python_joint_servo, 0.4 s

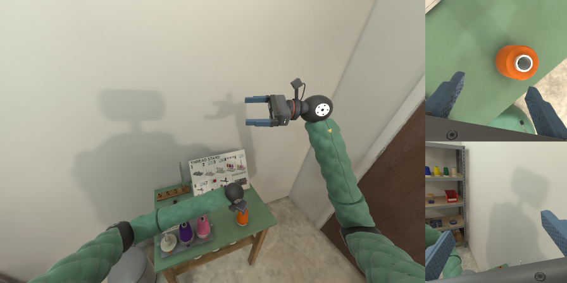R joints 37 35 -6 129 -77 65 -35, 619 -150 712, 18 98 -7, 94 -15 32, 110. L joints 41 16 -71 107 -146 91 40, 611 -154 146, 22 -16 -96, -60 -80 0, 78. Torso joints 866. Camera 153 -7 886, 84 -3 -54, -4 -100 0
right.servo_j([0.641, 0.611, -0.104, 2.252, -1.343, 1.135, -0.614])
right.gripper.move(0.110)
left.servo_j([0.715, 0.280, -1.248, 1.873, -2.551, 1.582, 0.697])
left.gripper.move(0.078)
torso.move(0.866)

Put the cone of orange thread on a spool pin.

right.servo_j([0.643, 0.611, -0.107, 2.253, -1.346, 1.134, -0.610])
left.servo_j([0.742, 0.205, -1.263, 1.803, -2.540, 1.570, 0.667])
